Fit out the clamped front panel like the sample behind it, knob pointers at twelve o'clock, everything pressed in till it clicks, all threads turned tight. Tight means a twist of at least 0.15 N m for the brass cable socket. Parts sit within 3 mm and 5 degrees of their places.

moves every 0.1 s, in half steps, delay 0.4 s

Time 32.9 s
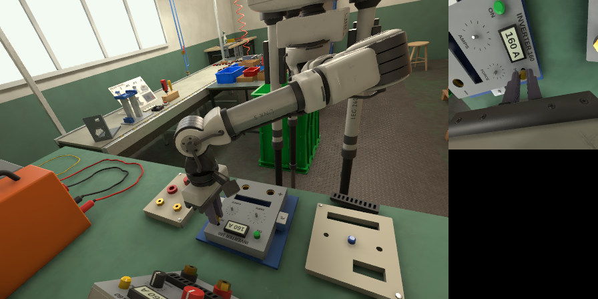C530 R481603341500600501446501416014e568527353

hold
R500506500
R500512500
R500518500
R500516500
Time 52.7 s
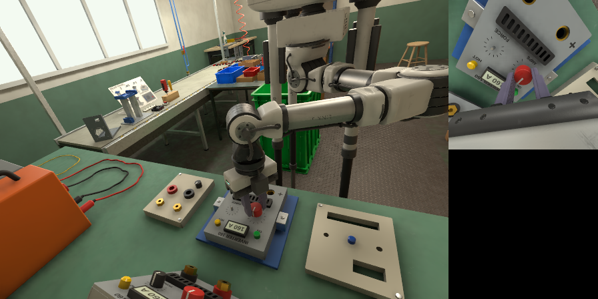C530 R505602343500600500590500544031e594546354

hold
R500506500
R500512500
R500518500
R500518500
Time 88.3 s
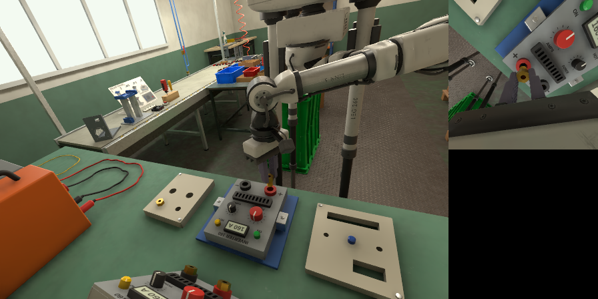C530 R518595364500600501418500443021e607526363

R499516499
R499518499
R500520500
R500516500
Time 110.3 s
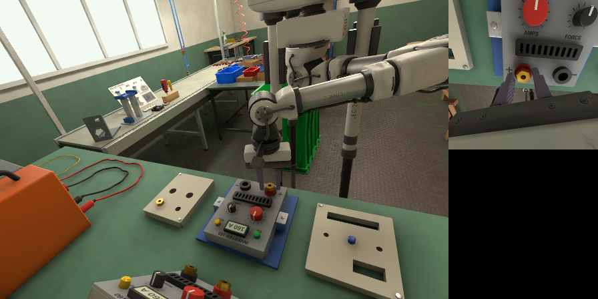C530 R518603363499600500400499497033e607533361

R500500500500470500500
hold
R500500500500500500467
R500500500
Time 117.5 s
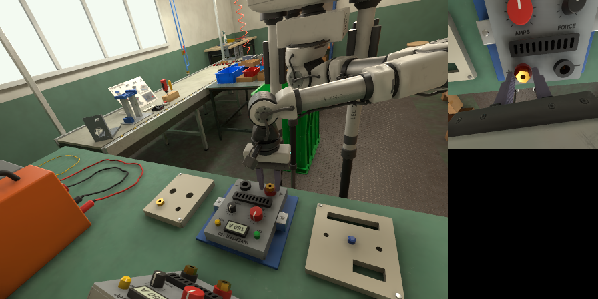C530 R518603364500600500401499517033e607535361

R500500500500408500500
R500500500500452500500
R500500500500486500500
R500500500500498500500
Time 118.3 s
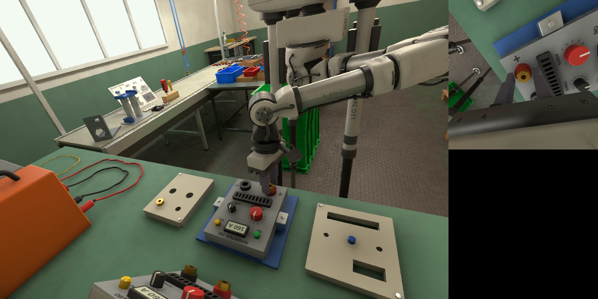C530 R518603364499600500435500424033e606530362

hold
hold
R500500500500524500500
R500500500500568500500
R500500500500604500500
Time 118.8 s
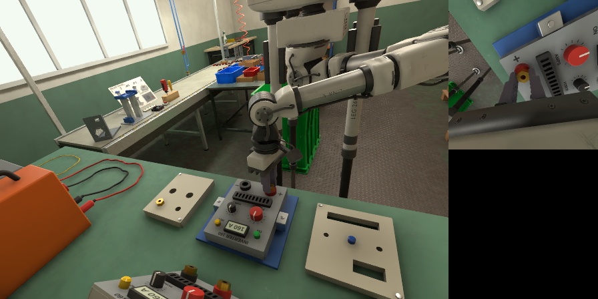C530 R518603363499600500435500424021e606530362

R500500500500618500500e501526496
R500500500500620500500
R500500500500620500500
R500500500500620500500
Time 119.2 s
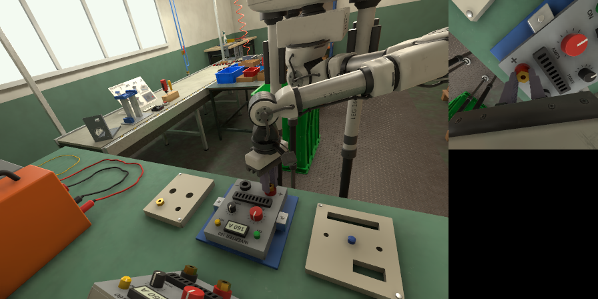C530 R518603363499600500411499455021e607532361

R500500500500620500500
R500500500500620500500
R500500500500620500500e500520497
R500500500500618500500
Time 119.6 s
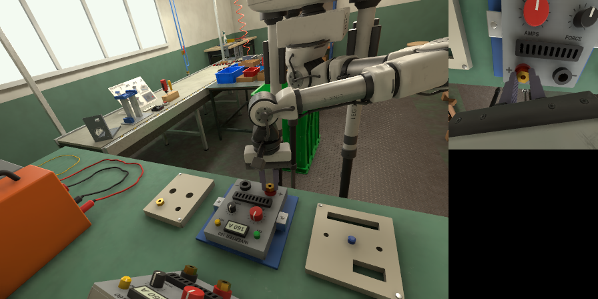C530 R518603363499600500403499526021e607535361

R500500500500618500500
R500500500500620500500
R500500500500620500500
R500500500500620500500
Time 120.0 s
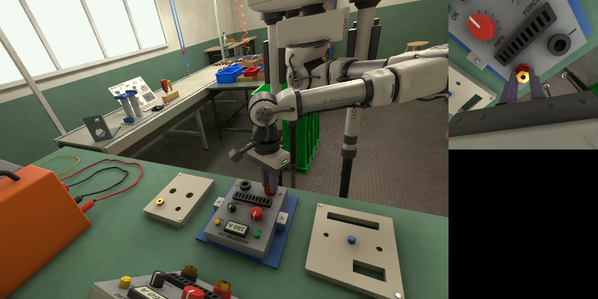C530 R518603363499600501453499588021e607539360

R500500500500620500500e501518499
R500500500500620500500
R500500500500620500500
R499500501500620500500
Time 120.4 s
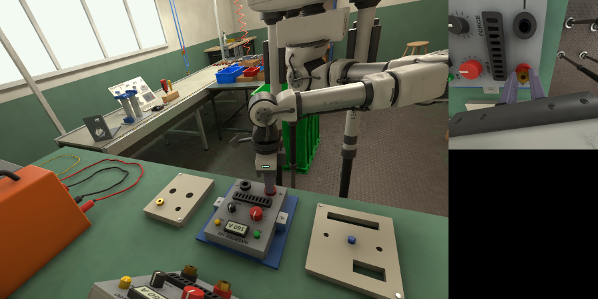C530 R518603363500600501543500590021e607542360

R499500501500620500500
R500500500500620500500
R500500500500620500500
R500500500500594500500e499516499
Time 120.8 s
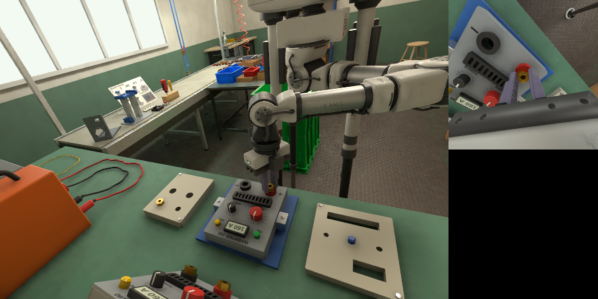C530 R518603363500600500596500530021e607544360

R500500500500550500500
R500500500500518500500
hold
hold
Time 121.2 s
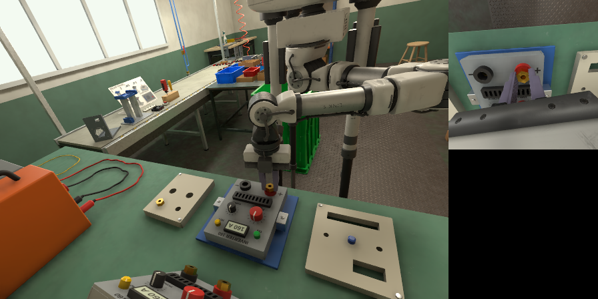C530 R518603363500600500589500455021e607547360

R500500500500506500514
hold
hold
hold
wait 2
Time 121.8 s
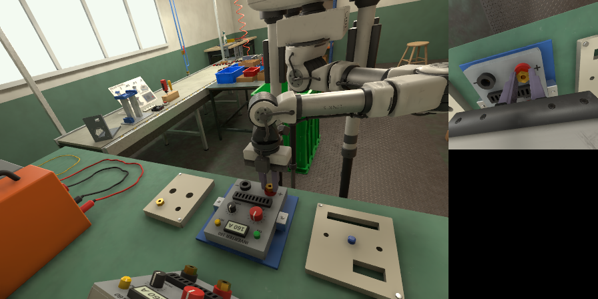C530 R518603363500600500587501450021e607547359

hold
hold
R496484502
R487470502500498500500
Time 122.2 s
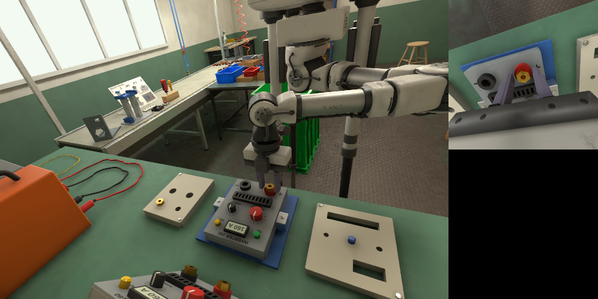C530 R518603363500600500586501449035e607547359

R456468504500492500500
R424480507500480500503
R403490510500458500500
R400496510500436500500
R406498510500422500500
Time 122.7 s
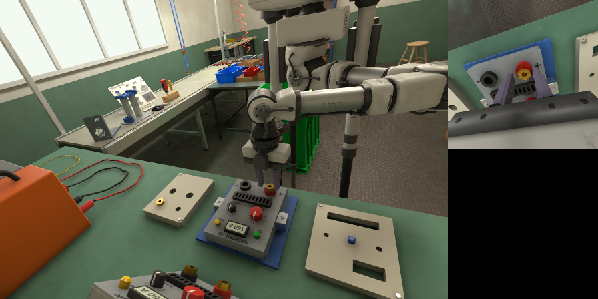C530 R516599364500600500586500449035e604545358

R410500508499418501500
R413500508499416501500
R413500508500416503500
R414500509501416501500
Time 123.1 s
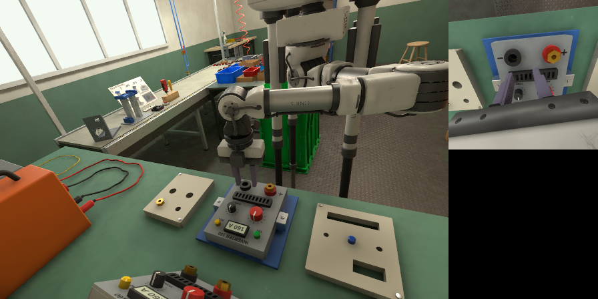C530 R497598365500600501598500479038e583541352

R415500508500416500500
R413498508499416501500
R413500508499416501500
R413500508499416501500
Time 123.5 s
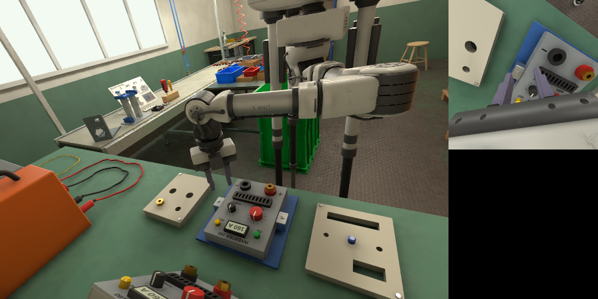C530 R480598367500600501593500536038e566539351

R413500508500416500500
R408500509499418501500
R406502510499424501500
R408504509499444501500
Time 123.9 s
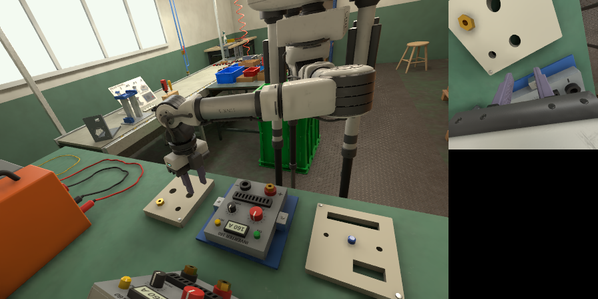C530 R464598368500600501563500577038e552538352

R418510507501464501500
R445520505500482503500
R469524502499494501500
R489516501
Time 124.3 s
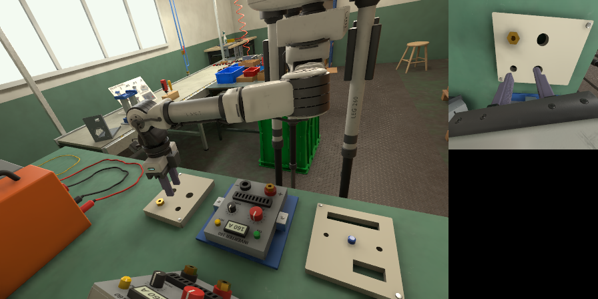C530 R444598370500600501507499600038e530537359

hold
hold
R501512499
R501526499
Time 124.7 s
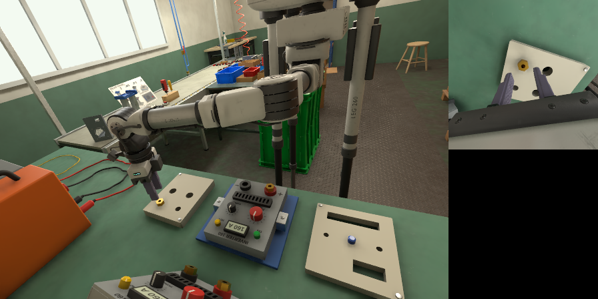C530 R434602371500600501495499600038e523539362

R500534500
R500534500
R500528500
R500522500
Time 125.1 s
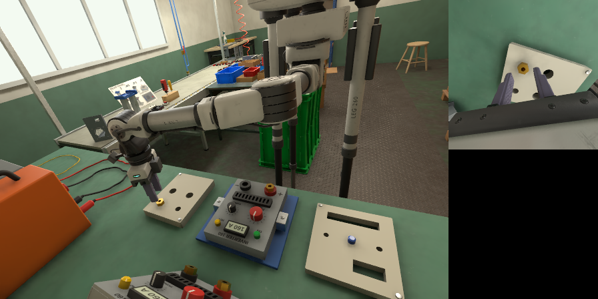C530 R434604371500600500496500600038e523541362

R500512500
R500504500
hold
R500498500500500500462
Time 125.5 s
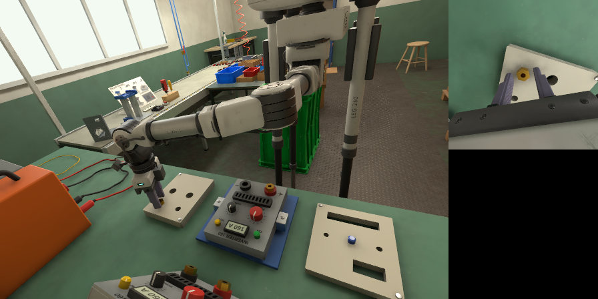C530 R434610371500600501496499600038e523543362

hold
R500500500
hold
hold
hold
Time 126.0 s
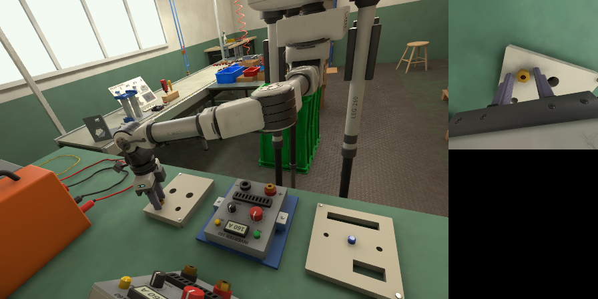C530 R434610371500600500496500600033e523544362

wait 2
R500482500
R501462499
R508432500
R523420502500496500500
R551424500500478500500
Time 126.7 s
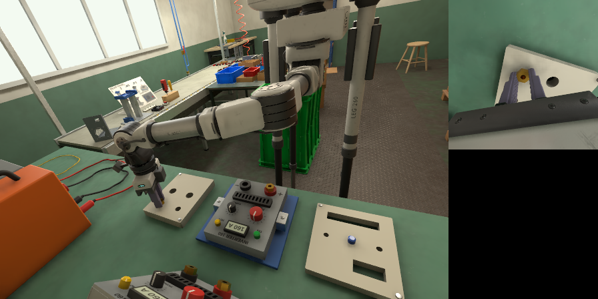C530 R434610371500600500496500600021e523543362

R577444501501454499500
R586470499501434499500
R582488501501422499500
R577498501501416499500
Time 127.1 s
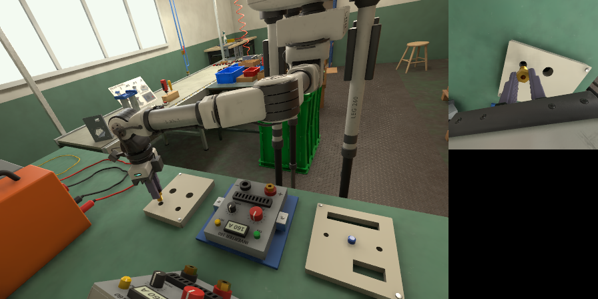C530 R436597371499600500494500600021e528535360

R574500501501414499500
R572500500500414500500
R572500500500414500500
R572500503500414500500
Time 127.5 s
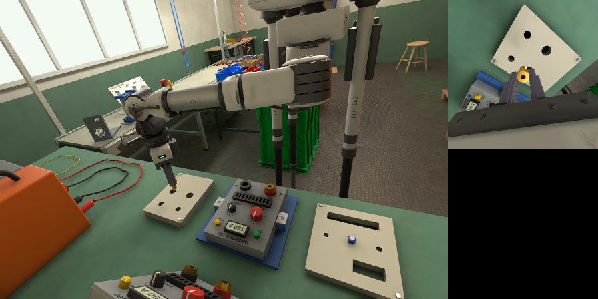C530 R451591371499600500456500590021e539531356

R574500501501414499500
R572500500501414499500
R572500500500414500500e573486506
R575502500500414500500e577510501
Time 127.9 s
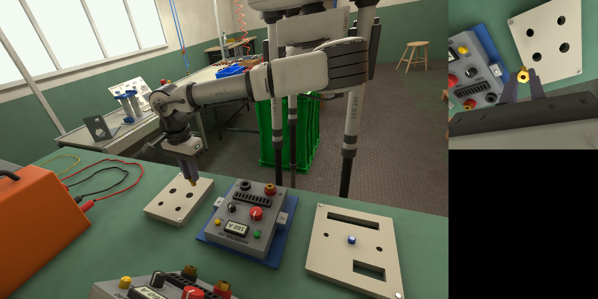C530 R467591372499600500410499543021e557524354

R579502501500418500500e580510504
R581502500501432499500e580496510
R578506503501450499500
R560512502501472499500
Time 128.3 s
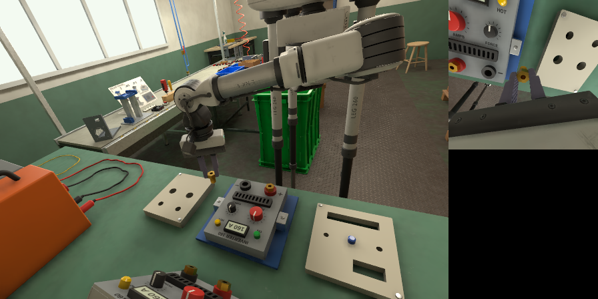C530 R482591372499600500401499485021e572522355

R537518501
R514514499
hold
R500500500
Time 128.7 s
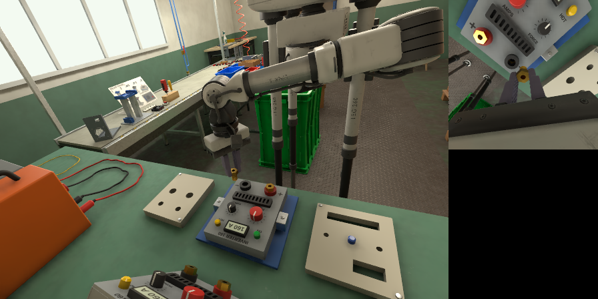C530 R498592372499600500417500445021e587521357

hold
hold
R500506500
R500512500500498500500
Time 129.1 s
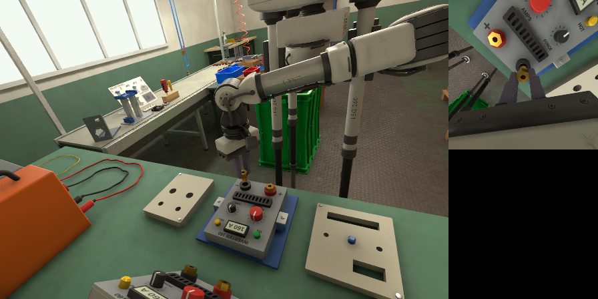C530 R501595372500600501418500443021e588521357

R499516501
R500516500
R500518500
R500518500
R500518500
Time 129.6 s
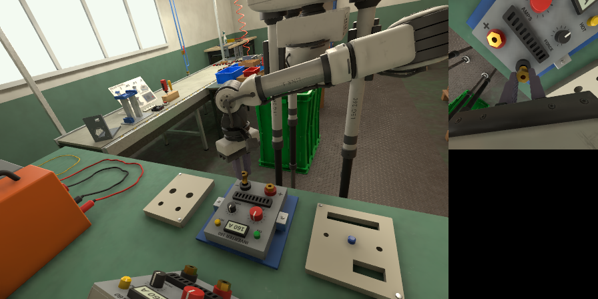C530 R501596372500600501418500443021e588522357

R500514500
R500512500
R500508500
hold
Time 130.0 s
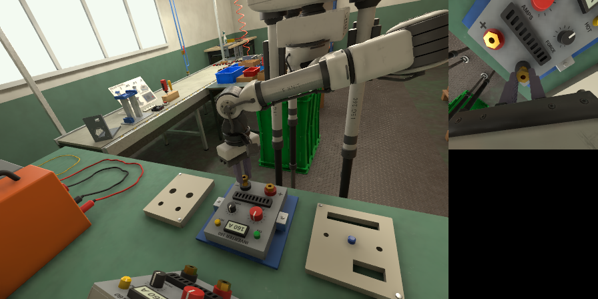C530 R501600372500600501418500443021e587523357

hold
R500504500499544501500
R500504500499588501500
R500504500500614500500
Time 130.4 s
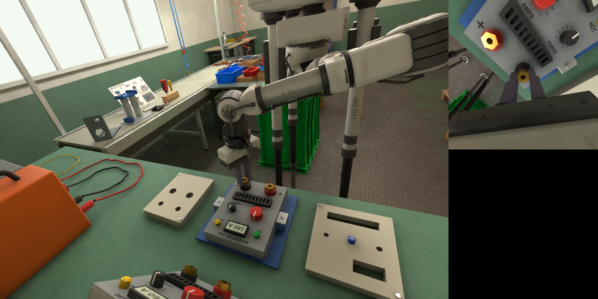C530 R501602372500600501418500443021e587524356

R500504500500616500500e507532493
R500504500500616500500
R500504500500616500500
R500504500500616500500
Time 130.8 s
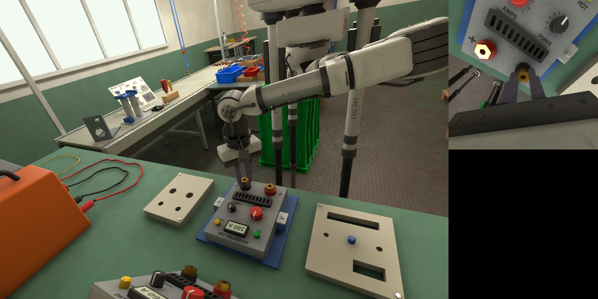C530 R501602372500600500403500476021e587526356

R500504500500616500500
R500504500500616500500
R500504500500616500500
R500504500500616500500
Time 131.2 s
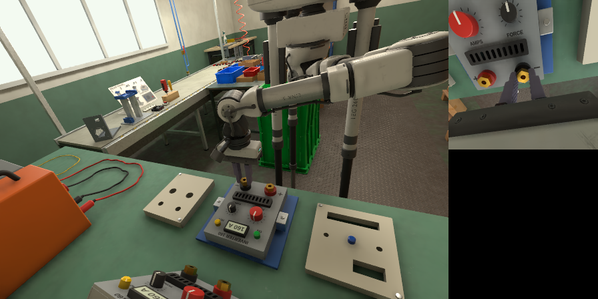C530 R501602372500600500415500553021e588531355

R500504500500616500500e500522497
R500504500500616500500
R500504500500616500500
R500504500500616500500
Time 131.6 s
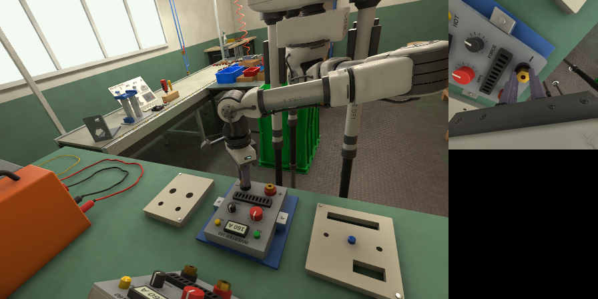C530 R501602372499600500488500599021e588535354

R500504500500616500500
R500504500500616500500
R500504500500616500500e500524497
R500504500500616500500
